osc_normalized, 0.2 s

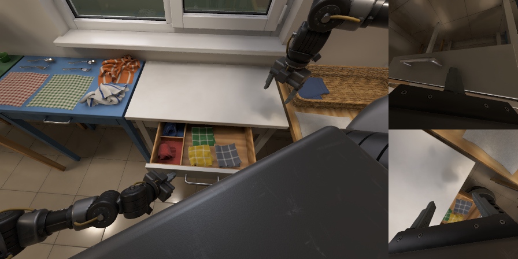R 380 -520 963, 0 0 -100, -98 -18 0, 89. L 328 -34 742, 33 -64 -69, 89 46 0, 0. Base. Head -26 57. Camera 112 -30 1404, 49 -24 -84, -44 -90 0

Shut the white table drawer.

[0.000, 0.000, 0.000, 0.000, 0.000, 0.000, -0.61, 0.087, -0.052, -0.015, -0.043, -0.034, 0.070, 1.00, 0.000, 0.000, 0.000, 0.000, 0.000]
